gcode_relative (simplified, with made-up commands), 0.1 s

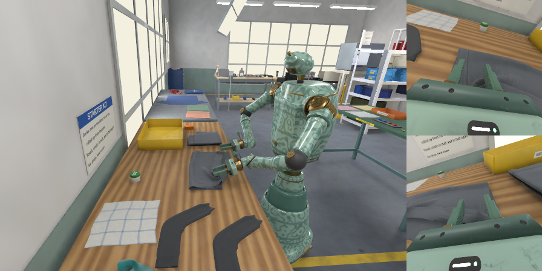R 447 -201 869, 98 -5 -17, -6 -100 -1, 44. L 564 151 879, 95 -6 -30, -7 -100 0, 44. Base. Camera 792 1217 1518, -13 -92 -36, -99 13 2

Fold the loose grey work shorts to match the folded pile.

T1 G91 G1 X-7.3 Y0.0 Z3.7 A0.0 B0.0 C0.0 S46.6
T2 G91 G1 X-7.2 Y0.6 Z3.1 A0.0 B0.0 C0.0 S47.3
